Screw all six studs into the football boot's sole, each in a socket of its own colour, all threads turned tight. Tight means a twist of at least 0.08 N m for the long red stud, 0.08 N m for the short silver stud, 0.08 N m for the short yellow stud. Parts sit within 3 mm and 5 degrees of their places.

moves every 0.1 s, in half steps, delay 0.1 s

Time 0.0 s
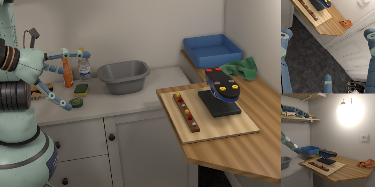C527 R448592467575553539552489415142t500418647i571541647m429541647e389539527

hold
B504500500
B513500500
B526500500
B539500500
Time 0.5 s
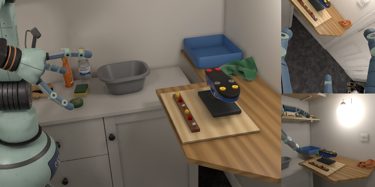C527 R450592467576553539552489415142t500418647i571541647m429541647e391539527

B549500500
B557500500
B560500500
B562500500
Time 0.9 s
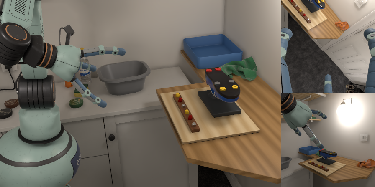C527 R473592468575553539552489415142t500418647i571541647m429541647e412539528

B561500500
B556500500
B549500500
B539500500
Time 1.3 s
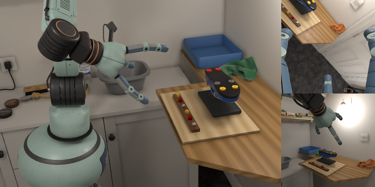C527 R500592469575553539552489415142t500418647i571541647m429541647e438539529

B528500500
B516500500
hold
hold
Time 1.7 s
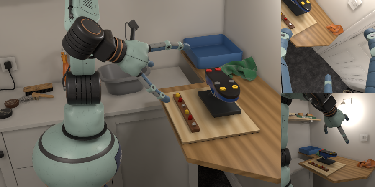C527 R511592469575553539552489415142t500418647i571541647m429541647e452539529

hold
hold
hold
hold
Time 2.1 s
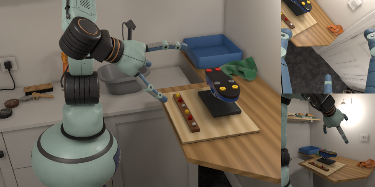C527 R509592469575553539552489415142t500418647i571541647m429541647e451539529

hold
R503500513485492499500t500504500i496498500m504498500
R511498528470480498500t500512500i490494500m510494500
R519498547454470497500i490494500m510494500
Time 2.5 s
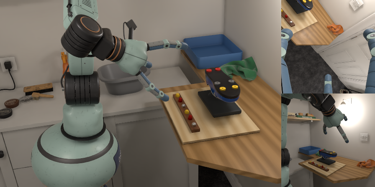C527 R510592470575555538554485417142t500419647i570540647m430540647e451539530

R522500563444460496500t500510499i491495499m509495499
R524502577443456498500t500507500i491495500m509495500
R519502561462468499500t500506500i490495500m510495500
R509502527485486499500t500505500i490494500m510494500
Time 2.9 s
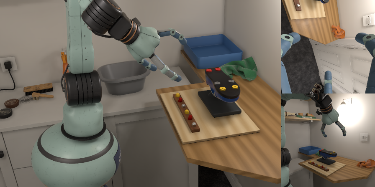C527 R515592485564569533574455451114t500434647i556532647m444532647e447539544

Rt500506500i490494500m510494500
Rt500507500i490494500m510494500
Rt500508500i490494500m510494500
Rt500508500i490494500m510494500
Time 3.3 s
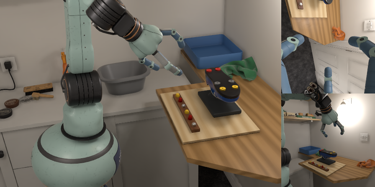C527 R516593486563570533576453454091t500441647i544525647m456525647e446539547

Rt500509500i490494500m510494500
R500500500t500509500i489494500m511494500
Rt500510500i489494500m511494500
Rt500512500i489494500m511494500
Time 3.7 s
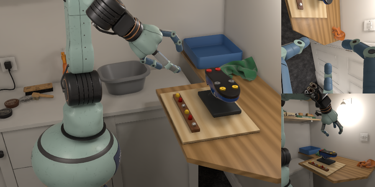C527 R516593486563570533576454454069t500451647i534519647m466519647e446539547

Rt500512500i489494500m511494500
Rt500512500i494496500m506496500
Rt500512500i495497500m505497500
Rt500512500i496498500m504498500
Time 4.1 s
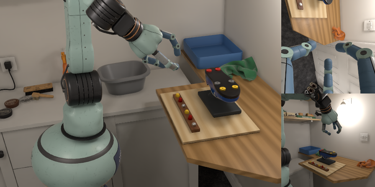C527 R516593487563570533576454454041t500465647i522513647m478513647e446539547

Rt500502500i496498499m504498499
Rt500510496i485491493m515491493
Rt500503499i498499499m502499499
R507510508496492504500t500510497i491495496m509495496
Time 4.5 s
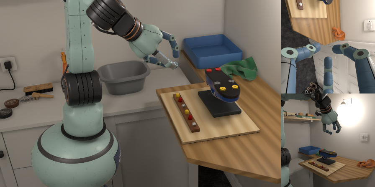C527 R516593487563570533576454454019t500477645i513507644m487507644e446539547

R516528521491480509500t500513495i487492492m513492492
R528548538487466513500t500499501i502501501m498501501
R534564553482452518500i510506505m490506505
R538574566476440517500
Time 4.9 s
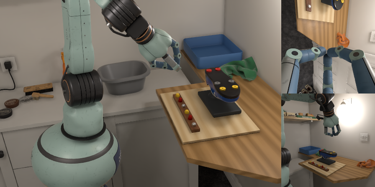C527 R519599491554576537584456468002t500487642i507503641m493503641e445539544

R538574571472434515500t500497502
R538572577470428514500
R536568580470426510500
R533562581470426505500
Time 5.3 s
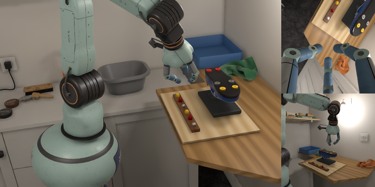C527 R527616507523589540592467522025t500479646i518510647m482510647e448539536

R533558586471422504500
R533552590473422500500
R531548594475422496500
R526544596477424493500
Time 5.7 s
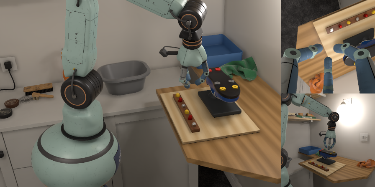C527 R535630527498597523558483580026t500479647i518511647m482511647e455540532

R522536594479428492500
R519530588482434491500
R514524579487444491500
R511516564491456491500
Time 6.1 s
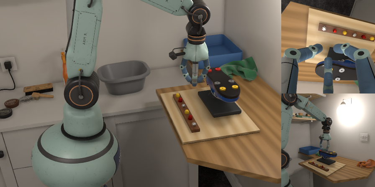C527 R539638547496600505508495600026t500479647i518511647m482511647e462541534

R506510550495466493500
R503506530497480496500
R501504512
hold
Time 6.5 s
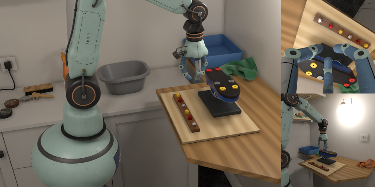C527 R541640556500600500487500599026t500479647i518511647m482511647e464542537

R501500498500500500500
hold
R500500500
R497508501
R494520499
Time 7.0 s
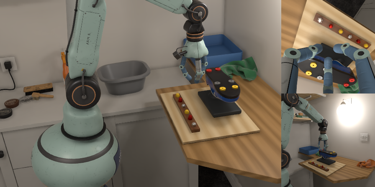C527 R541640555500600500486500599026t500479647i518511647m482511647e464542537

R490536497
R488556496500498500500
R486578497
R486598497500498500500
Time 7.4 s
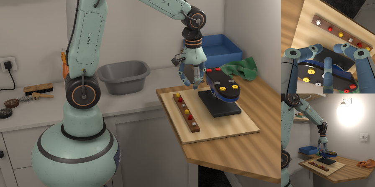C527 R539646555500600500486500599026t500479647i518511647m482511647e466542537

R487598498500498500500
R492586498501498498500
R496566500501498498500
R498546499500498500500
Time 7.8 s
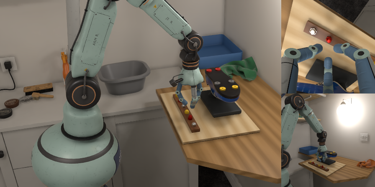C527 R536669555500600500485500599026t500479647i518511647m482511647e475546539

R500526500
hold
hold
R498500499
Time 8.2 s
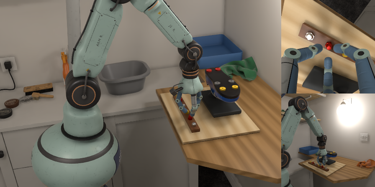C527 R536675555499600500484500599026t500479647i518511647m482511647e480548540

hold
hold
R499504502
R496508503
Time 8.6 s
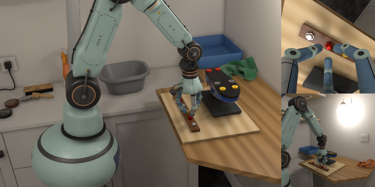C527 R536675555500600500484500599026t500479647i518511647m482511647e480548540

R496510503
R500510500
R500510500
R500510500
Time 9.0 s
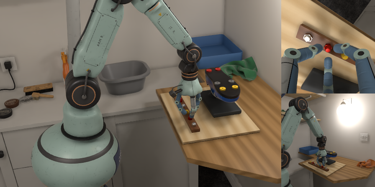C527 R536677555500600500484500599026t500479647i518511647m482511647e481548541

R500512500
R500512500
R500510500
R500508500
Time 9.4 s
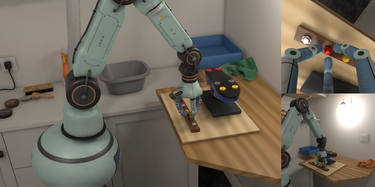C527 R536680555500600500484500599026t500479647i518511647m482511647e483549541

R500508500
R500506500
R500504500
R500504500
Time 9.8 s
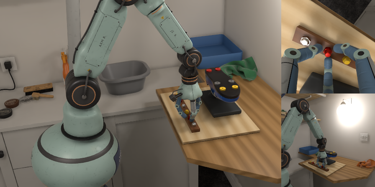C527 R536681555500600500484500599026t500479647i518511647m482511647e484550541

R500504500
R500504500
R500500500
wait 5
R500496500
R500492500t500506500i495497500m505497500
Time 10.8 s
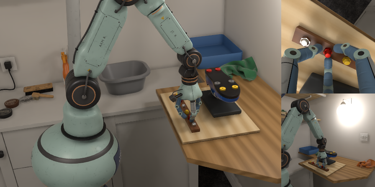C527 R535682555500600500484500599026t500479647i518511647m482511647e484550541

Rt500510500
R500498500t500505500
Rt500505500i495497500m505497500
Rt500502499i496498498m504498498
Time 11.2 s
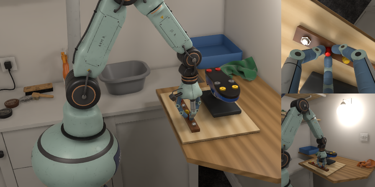C527 R535681555500600500484500599015t500486647i514508647m486508647e484550541

Rt500506497i492495496m508495496
Rt500508496i491494494m510494494
hold
hold
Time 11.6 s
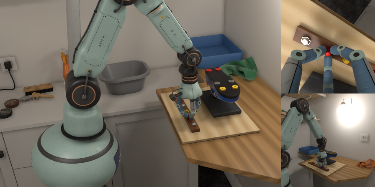C527 R536681555500600500484500599009t500488646i511506646m489507646e484550541

R500494500i492496496
R500484500
R500468500
R501452503500498500500t500505498i494497497m507496497
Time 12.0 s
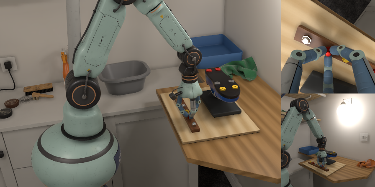C527 R536679555500600500484500599009t500488646i511506646m489507646e482549541

R506432510500488500500
R513418518500478500500
R522414531500466500500t500506497i493496496m507495495
R531418545500458500500t500507497i492496496m509494495
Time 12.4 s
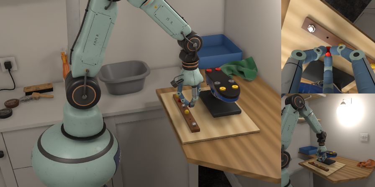C527 R537665557500600500475500597009t500488646i511506646m489507646e474545540

R542426559500452500500t500508496i491495495m510494494
R547440568499452502500
R552452575499452502500
R555462579500454500500
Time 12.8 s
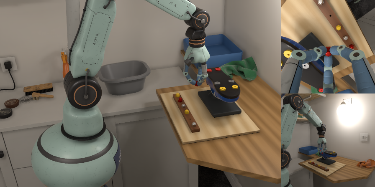C527 R546649569500600500444500583009t500488646i511506646m489507646e474545542

R557472582503454499500
R558482585503454499500
R560492586500454500500
R557500582500452500500
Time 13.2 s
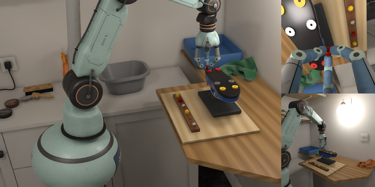C527 R558642587500600500418500558009t500488646i511506646m489507646e485552550

R548506569501452498500
R539510555501454498500
R526510538503464499500
R516510526503472499500
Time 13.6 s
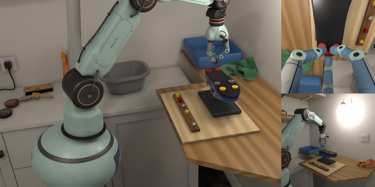C527 R570643602500600499403500525009t500488646i511506646m489507646e496562560

R508506511501486498500
R502502501500496500500
hold
R500500500
